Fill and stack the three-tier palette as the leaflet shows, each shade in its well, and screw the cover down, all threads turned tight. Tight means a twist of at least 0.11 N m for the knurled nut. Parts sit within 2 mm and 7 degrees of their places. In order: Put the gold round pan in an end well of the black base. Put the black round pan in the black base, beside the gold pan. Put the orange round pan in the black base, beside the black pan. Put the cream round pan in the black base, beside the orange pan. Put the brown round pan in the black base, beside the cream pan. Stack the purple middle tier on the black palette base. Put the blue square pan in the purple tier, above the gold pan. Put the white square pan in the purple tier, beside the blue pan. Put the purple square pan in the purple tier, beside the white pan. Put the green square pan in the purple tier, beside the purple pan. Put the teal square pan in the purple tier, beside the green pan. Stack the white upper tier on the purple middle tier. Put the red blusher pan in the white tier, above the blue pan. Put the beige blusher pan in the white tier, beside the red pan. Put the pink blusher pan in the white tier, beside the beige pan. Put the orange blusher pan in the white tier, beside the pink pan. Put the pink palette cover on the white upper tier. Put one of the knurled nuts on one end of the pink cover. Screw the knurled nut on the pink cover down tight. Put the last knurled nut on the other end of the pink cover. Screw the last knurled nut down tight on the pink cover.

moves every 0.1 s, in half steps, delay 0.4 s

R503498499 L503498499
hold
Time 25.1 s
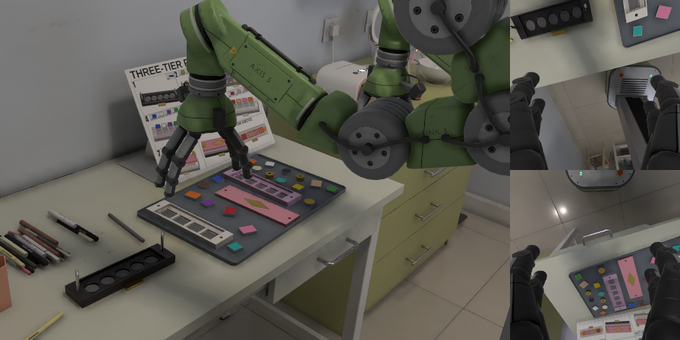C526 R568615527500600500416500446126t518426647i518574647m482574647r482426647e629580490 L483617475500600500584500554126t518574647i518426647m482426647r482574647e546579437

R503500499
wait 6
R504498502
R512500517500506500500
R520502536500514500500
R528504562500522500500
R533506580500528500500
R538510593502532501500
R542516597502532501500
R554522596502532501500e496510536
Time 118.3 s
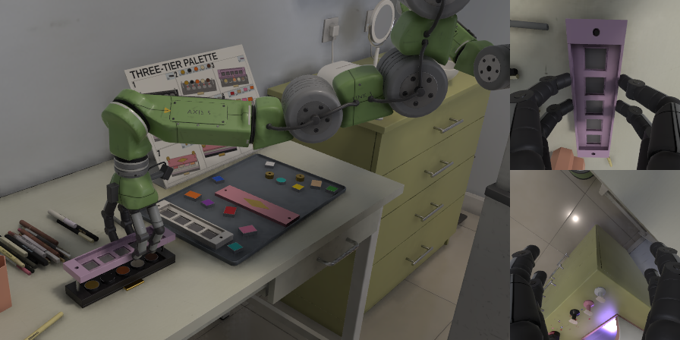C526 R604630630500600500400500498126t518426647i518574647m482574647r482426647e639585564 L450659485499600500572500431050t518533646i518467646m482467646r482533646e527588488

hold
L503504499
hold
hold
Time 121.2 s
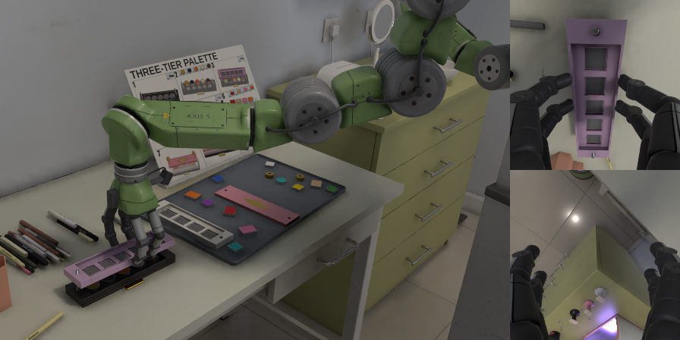C526 R604630630500600500400500498126t518426647i518574647m482574647r482426647e639585564 L450662484500600500572500431050t518533646i518467646m482467646r482533646e527589488

hold
hold
Lt500488497i500519495m500520495r500481496
Lt500496499i500507499m500507499r500494499
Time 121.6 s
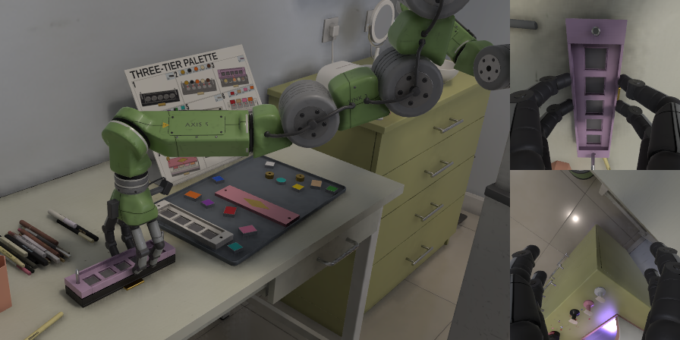C526 R604630630500600500400500498126t518426647i518574647m482574647r482426647e639585564 L450667484500600500572500431050t518533646i518467646m482467646r482533646e526591488

Lt500501500i500499500m500499500r500501500
Lt500501500i500499500m500499500r500501500
Lt500502500i500499500m500498500r500501500
Lt500502500i500498500m500498500r500502500
Lt500504500i500496500m500496500r500505500
Lt500504500i500496500
Li500498500r500503500
Lm500499500
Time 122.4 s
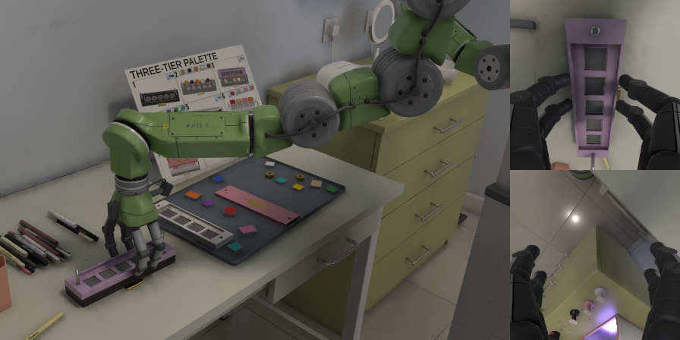C526 R604630630500600500400500498126t518426647i518574647m482574647r482426647e639585564 L450667484499600500572500431056t518535646i518464646m482464646r482535646e526591488

L502494501
L502482501
L502466501
L503448499
L503440499
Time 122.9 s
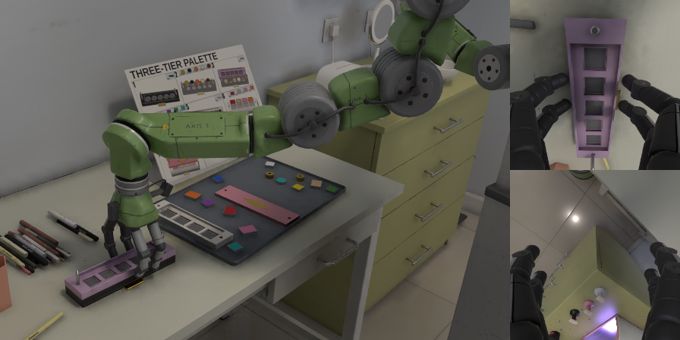C526 R604630630500600500400500498126t518426647i518574647m482574647r482426647e639585564 L450668484500600500572500431062t518539646i518461646m482461646r482539646e526591488

L503448499
L502464501
L502482501
hold
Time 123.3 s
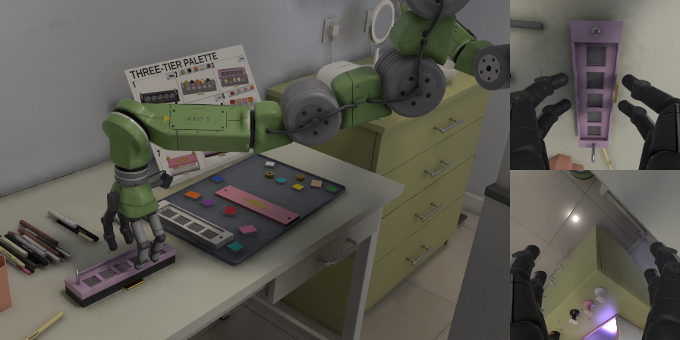C526 R604630630500600500400500498126t518426647i518574647m482574647r482426647e639585564 L450660484499600500572500431062t518539646i518461646m482461646r482539646e528588488

hold
hold
hold
Lt500505502i500495502m500495502r500505502
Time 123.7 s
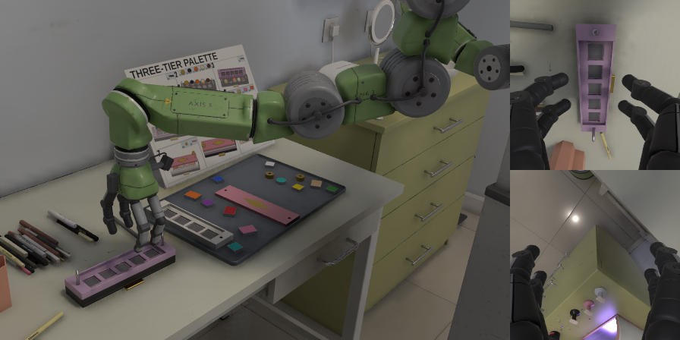C526 R604630630500600500400500498126t518426647i518574647m482574647r482426647e639585564 L450654485499600500572500431062t518539646i518461646m482461646r482539646e527586488

Lt500516503i500484503m500484503r500517503
Lt500527501i500473501m500473501r500527501
Lt500525499i500472498m500472498r500528498
Lt500520497r500519497
L503498499t500509498
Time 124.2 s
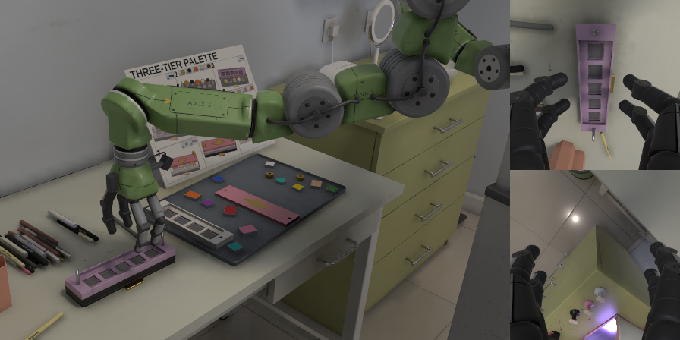C526 R604630630500600500400500498126t518426647i518574647m482574647r482426647e639585564 L450654485499600500572500431075t518546648i518454648m482454648r482545648e527586488

hold
hold
Li500499500m500499500
L504498502t500494500i500503500m500503500r500497500
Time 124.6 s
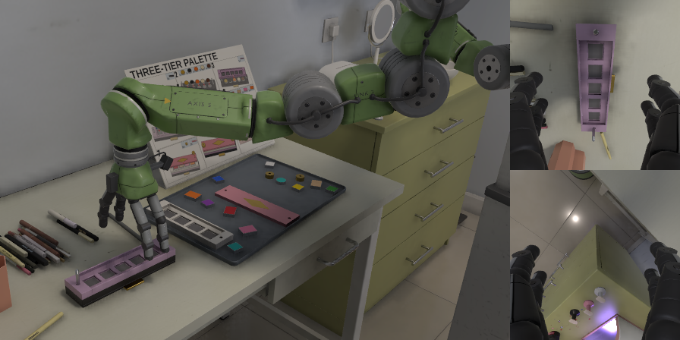C526 R604630630500600500400500498126t518426647i518574647m482574647r482426647e639585564 L450654485499600500572500431126t518573647i518428647m482428647r482572647e527586488

L508494515500494500500t500488500i500509500m500509500r500491500
L514488531498488499500t500488500i500512500m500512500r500488500
L523490550497480501500t500490500i500511500m500511500r500488500
L528498566499472502500t500494500i500511500m500511500r500488500
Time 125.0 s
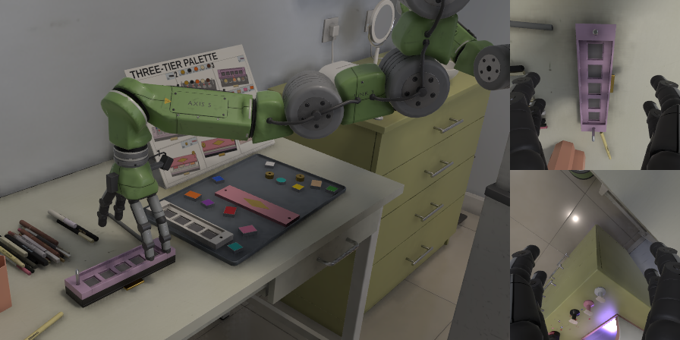C526 R604630630500600500400500498126t518426647i518574647m482574647r482426647e639585564 L450654485499600500572500431126t518574646i518426646m482426647r482573646e527586488

L534502578499466502500t500495500i500511500m500511500r500488500
L536502583497462501500t500496500i500511500m500511500r500488500
L537504586497462501500t500494500i500511499m500511499r500488497
L536504588497462501500t500493500i500512495m500511495r500488493
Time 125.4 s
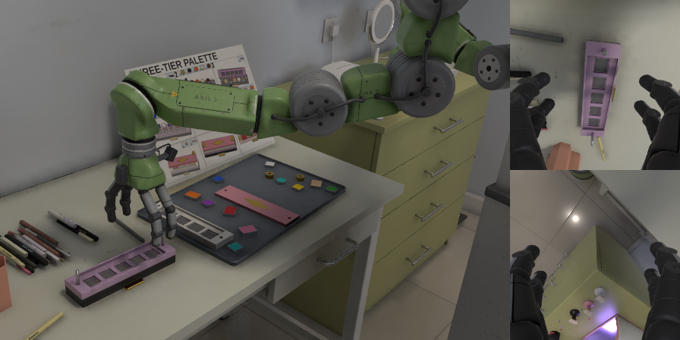C526 R604630630500600500400500498126t518426647i518574647m482574647r482426647e639585564 L453652492499600498579499439103t518559647i518440647m482440647r482560647e530586490

L538506589497462501500t500492500i500512490m500512490r500487487
L538504589499462502500t500491498i500513485m500513485r500488487
L539504587499462502500t500491495i500511489m500511489r500489491
L537504586497462501500t500491491i500510494m500510494r500490496
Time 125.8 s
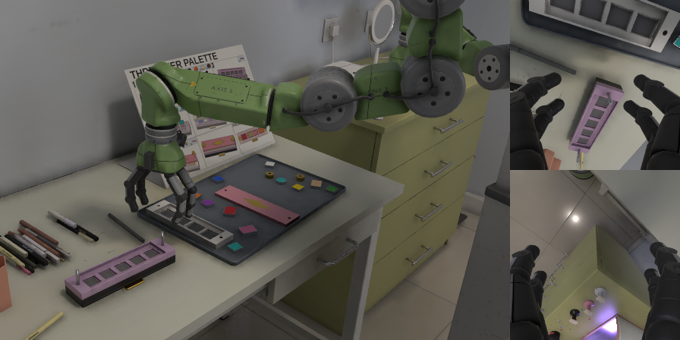C526 R604630630500600500400500498126t518426647i518574647m482574647r482426647e639585564 L460653510499600496593500462083t518553647i518454646m482454646r482544645e536586496

L536504588498462499500t500491488i500509498m500509498r500494499
L537504590498462499500t500489489i500506499m500506499r500495499
L537504590498462499500t500491493i500504500m500504500r500497500
L538504589498462499500t500492497i500502500m500502500
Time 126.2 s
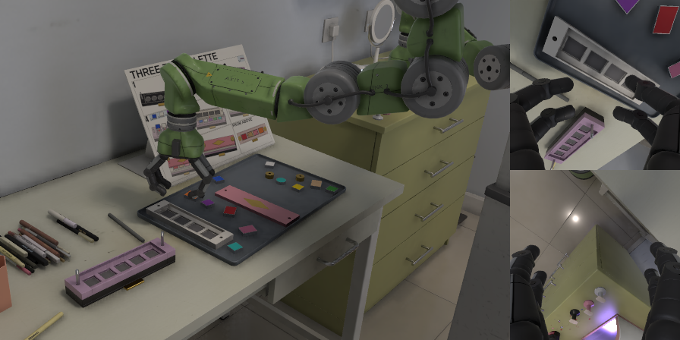C526 R604630630500600500400500498126t518426647i518574647m482574647r482426647e639585564 L468654528499600493599501489055t518541643i518470632m482470632r482529631e539585501

L537504590498462499500t500493499
L535504590498462499500t500499499i500505498m500505498r500495498
L535504590500462500500t500499500i500500499m500501500r500499500
L536506588500462500500t500498500i500503499m500503499r500497499
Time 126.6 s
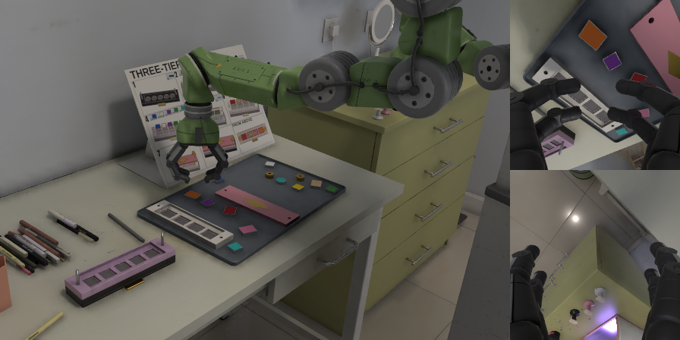C526 R604630630500600500400500498126t518426647i518574647m482574647r482426647e639585563 L476656550502600490598500520034t518527631i518478631m482477631r482522631e537581511

L531516579499468497500i500498501m500498501r500502501
L525526565501478498500
L515534538502488501500
L507534514502496501500m500499500
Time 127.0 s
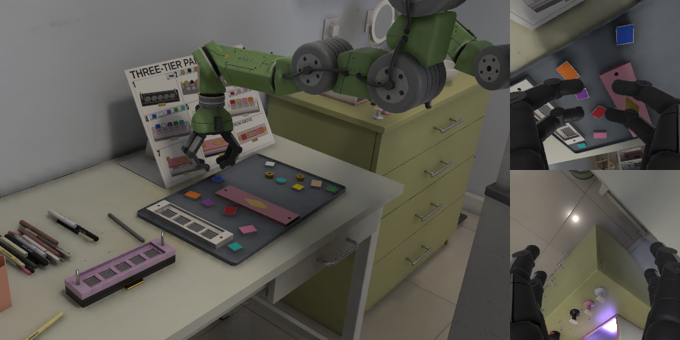C526 R604630630500600500400500498126t518426647i518574647m482574647r482426647e639585563 L484657569505599489589501546028t518524631i518480630m482480630r482520630e534577523

L502522501
hold
hold
hold
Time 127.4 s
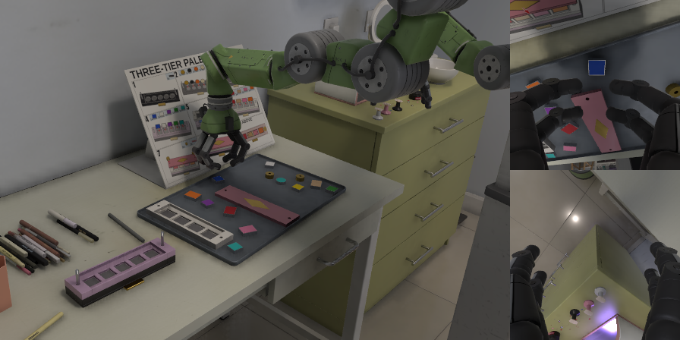C526 R604630630500600500400500498126t518426647i518574647m482574647r482426647e639585563 L487664578507599489583501556027t518522630i518478631m482478631r482521631e532577530

hold
hold
L502498496
hold
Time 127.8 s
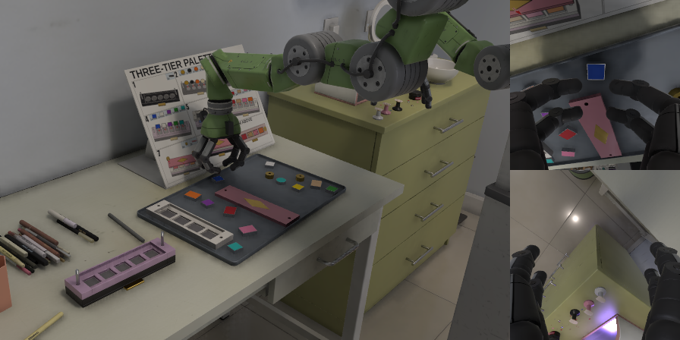C526 R604630630500600500400500498126t518426647i518574647m482574647r482426647e639585563 L487665578507599490583500555027t518522630i518478631m482478631r482522631e532578530

hold
hold
Re499498502 L502512496e499514502
L504526497500498500500
L504532495
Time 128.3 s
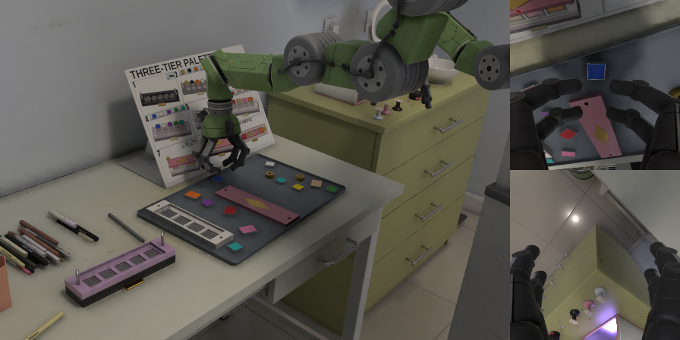C526 R604630630500600500400500498126t518426647i518574647m482574647r482426647e639585563 L487665578507599490583500555027t518522630i518478631m482478631r482522631e532578530

L504528497500498500500
L502524496
L501516498
Le507526494
L503500499
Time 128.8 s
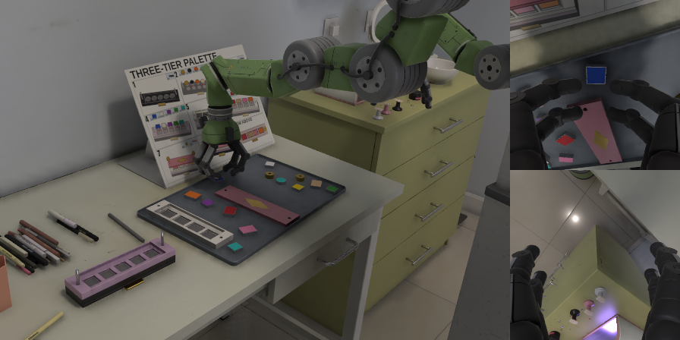C526 R604630630500600500400500498126t518426647i518574647m482574647r482426647e639585563 L488670578507599489583500556028t518522630i518478631m482478631r482522631e531581530

hold
hold
Lt500497500i500503500m500503500r500497500
Lt500495500i500505500m500505500r500495500
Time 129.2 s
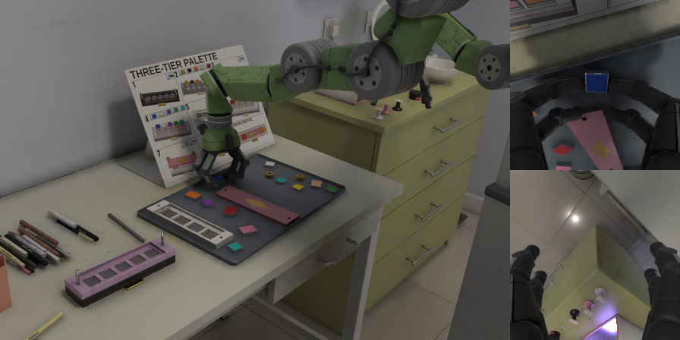C526 R604630630500600500400500498126t518426647i518574647m482574647r482426647e639585563 L488673578507599489582500557027t518522630i518478631m482478631r482522631e531582531

Lt500495500i500505500m500505500r500495500
Li500505500m500505500r500495500
Lt500502500i500501500m500501500r500499500
L501500498t500501499i500503498m500502498r500498498
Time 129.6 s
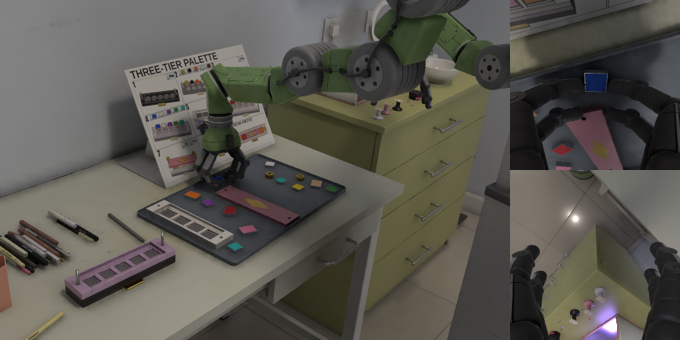C526 R604630630500600500400500498126t518426647i518574647m482574647r482426647e639585563 L488673578507599490582500557023t518519630i518481631m482480631r482519631e532583530

L501498498t500500499
L501478498t500498499i500504499m500503499r500497499e505504494
L499456497i500503500e510498489
L496434489502504501500e509492485
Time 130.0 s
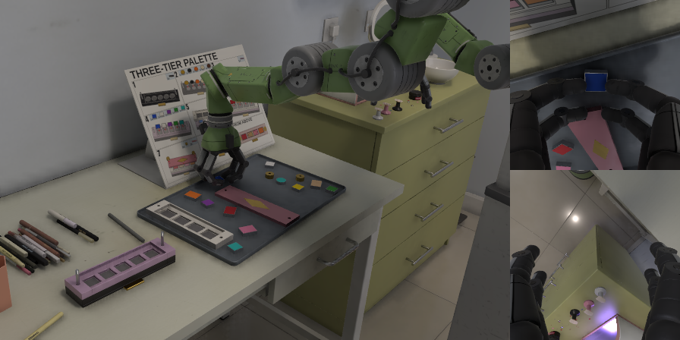C526 R604630630500600500400500498126t518426647i518574647m482574647r482426647e639585563 L488673578507599490582500557019t518518630i518483631m482484631r482516631e532583530

L491424476500512500500t500497499i500503499
L477440445500522500500m500501500r500499500
L462466416498530499500i500504498
L453484398498534499500
